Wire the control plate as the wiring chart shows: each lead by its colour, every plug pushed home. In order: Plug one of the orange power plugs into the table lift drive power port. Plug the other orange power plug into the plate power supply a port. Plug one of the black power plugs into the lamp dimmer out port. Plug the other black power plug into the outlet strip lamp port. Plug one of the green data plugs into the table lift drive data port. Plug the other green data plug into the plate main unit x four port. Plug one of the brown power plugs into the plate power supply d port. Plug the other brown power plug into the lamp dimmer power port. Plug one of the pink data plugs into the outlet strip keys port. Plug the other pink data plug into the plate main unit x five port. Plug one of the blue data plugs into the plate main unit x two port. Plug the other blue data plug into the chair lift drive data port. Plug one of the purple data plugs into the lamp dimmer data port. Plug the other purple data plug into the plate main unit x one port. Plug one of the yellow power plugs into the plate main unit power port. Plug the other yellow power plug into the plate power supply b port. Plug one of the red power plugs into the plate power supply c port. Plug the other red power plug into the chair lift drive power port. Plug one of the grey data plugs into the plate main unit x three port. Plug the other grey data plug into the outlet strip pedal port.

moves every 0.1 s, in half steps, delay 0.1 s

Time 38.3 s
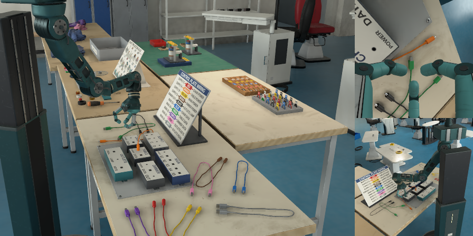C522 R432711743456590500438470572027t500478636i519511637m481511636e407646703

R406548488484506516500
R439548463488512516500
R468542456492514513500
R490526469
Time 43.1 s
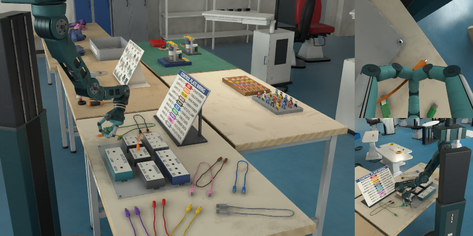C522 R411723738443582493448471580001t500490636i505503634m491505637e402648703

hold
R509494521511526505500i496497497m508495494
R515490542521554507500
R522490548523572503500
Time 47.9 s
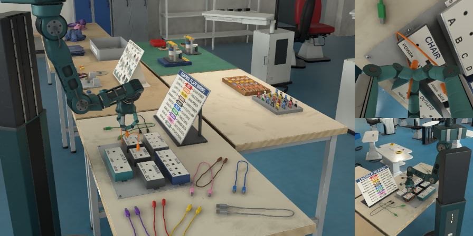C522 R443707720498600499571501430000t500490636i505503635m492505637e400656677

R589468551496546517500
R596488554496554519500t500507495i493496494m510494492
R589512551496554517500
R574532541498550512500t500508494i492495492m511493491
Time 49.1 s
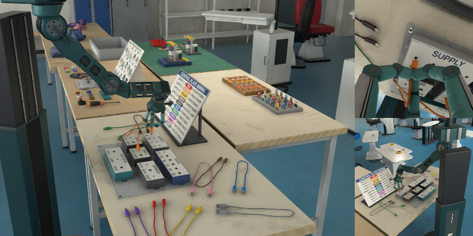C522 R472710737478598502516506401000t500491637i504503636m492505637e430639690

R500504502t500508494i492495492m511493491
R502506502t500510493i490494491m513493489
R502506502
R500506502
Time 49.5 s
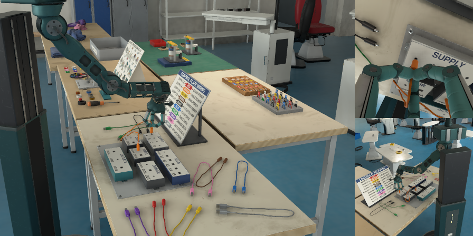C522 R472711738479598502516506401000t500491637i504503636m492505637e430639691

R498508500
R498510498i489494490m514492488
R498510498499500492500t500512491i487493488m516491486
R496510499498502486500t500513491i486492487m517490485
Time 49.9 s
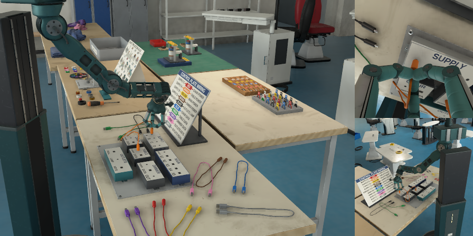C522 R472712738479598502516506401000t500491636i504503636m492505637e431638691

R492512499498502482500t500513490i485491486m518490484
R492514499496500480500
R492516497496500480500
R492518497496500482500
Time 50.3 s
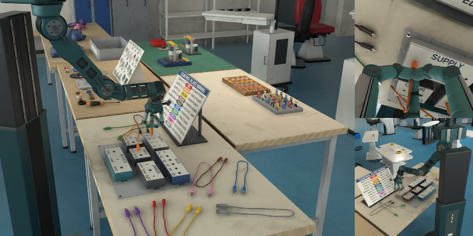C522 R472712738491600501516503401000t500491636i504502636m492505637e423644689

hold
R498516496498500496500
hold
hold
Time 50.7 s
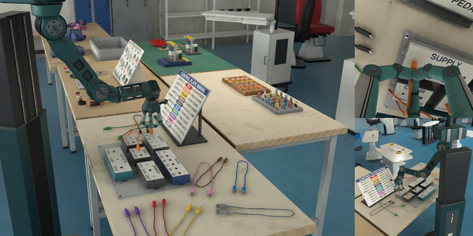C522 R472713738500600500516500401000t500491636i504502635m492505637e418647688

R498520496498500502500t500515489i484491484m519489482
R495524495t500516488i482490482m521488480
R495526493497500504500
R495530493
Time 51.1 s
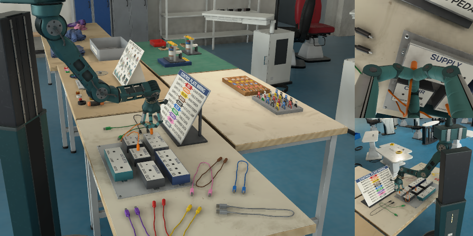C522 R472713738500600501516501401000t500491636i504503635m492505637e418647688

R497526494
R495528495
hold
R493528495
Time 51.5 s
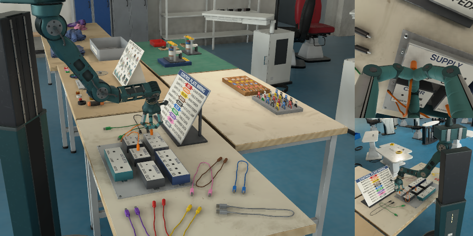C522 R472714738499600500515500401000t500491636i504503635m492505636e419647688

hold
hold
R496514497498500502500t500513490i485491485m518489483
R498502500500500500500t500503495i496498493m508496491
R500500500t500491500i509505499m494503498
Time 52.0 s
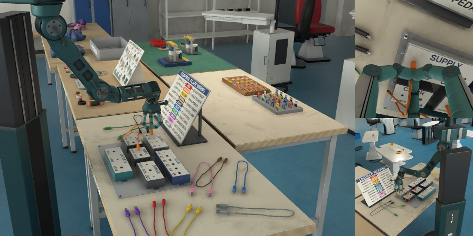C522 R472714738499600500515500401000t500491636i504503635m492505636e419647688

Rt500487501i515508501m489506500
R500494500t500486503i516509503m488507502
R498488500t500493501i509505503
R500470500t500498500m497502501
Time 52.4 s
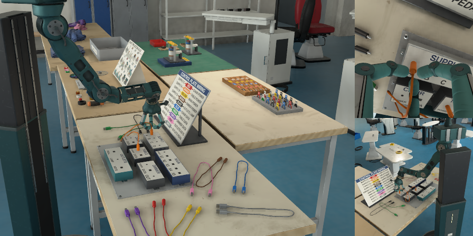C522 R472714738499600500515500401022t500480636i516509635m484509636e418647688

R500450500t500501500
R500432500
R504426499500496498500
R522434497494478483500
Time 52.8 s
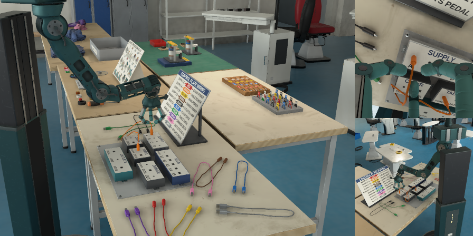C522 R472704738499600500516501401028t500478637i519511637m480511637e418648687

R541446493486456466500
R555454491480444456500
R565456490480442454500
R571456487478440454500
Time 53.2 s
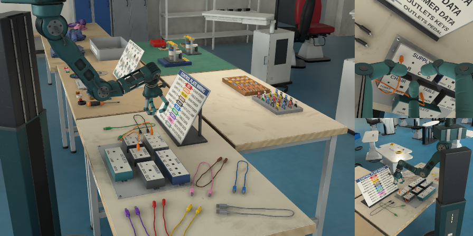C522 R480692736521598495540487409028t500478637i519511637m480511637e419646690

R571454487478440454500
R571452485478440454500
R575450484478442454500
R575450484476442455500
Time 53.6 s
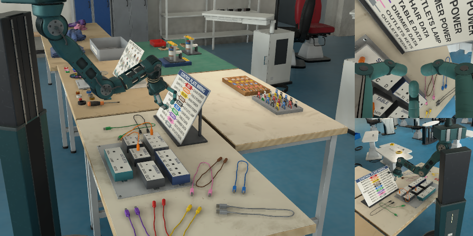C522 R496682734554584498564457437028t500478637i519511637m481511637e422644691

R575450484476440455500
R573448485476440455500
R572446483476440455500
R572442483474440455500
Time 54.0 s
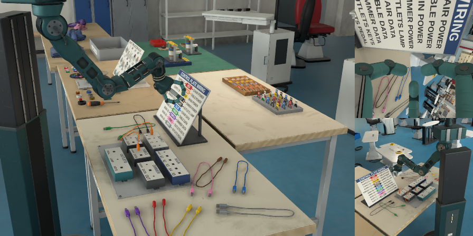C522 R512670731576563513565428475028t500478637i519511637m481511637e425643690

R570442483472440455500
R566442484472442455500
R564442484472442455500
R562438484470444455500
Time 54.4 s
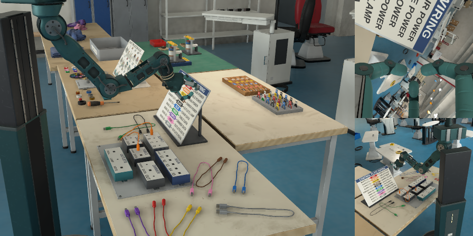C522 R527658728582542538540409514028t500478637i519511637m481511637e429641686

R554444483471450459500
R533464490480468472500
R510488497
hold
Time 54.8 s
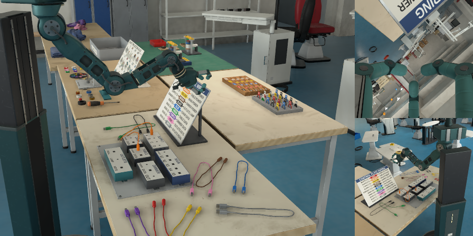C522 R538646725575529559505408539028t500478637i519511637m481511637e436637682

hold
hold
B499500501
B493500505
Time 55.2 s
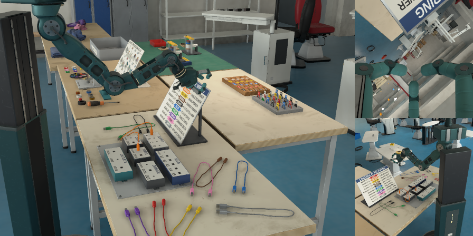C522 R538646726575529559504408540028t500478637i519511637m481511637e436637682

R500500500 B482500512
B468500518
B456500520
B446500526
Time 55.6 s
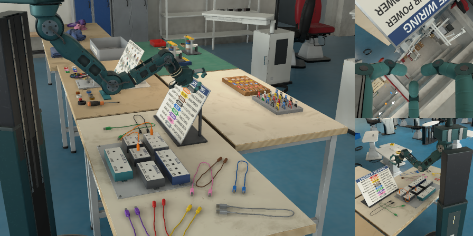C522 R530647736572529563503408540028t500478637i519511637m481511637e429637687

B440499533
R496496501 B436499537
R500500500 B436499538
B439500537
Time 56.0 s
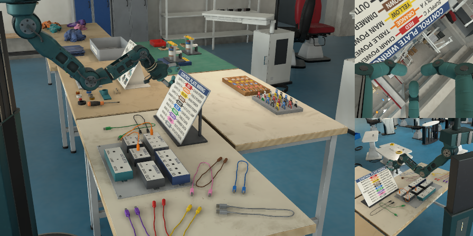C522 R496646759565529570498408540028t500478637i519511637m481511637e402637699

B445500535
B454500531
B465500525
B477501516
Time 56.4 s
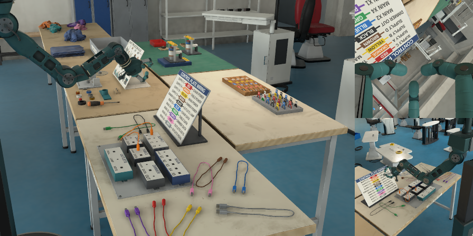C522 R462646777558529576494408539028t500478637i519511637m481511637e376637708

R512506497 B491501508
B505501510
B517502522
R506504503 B528502537
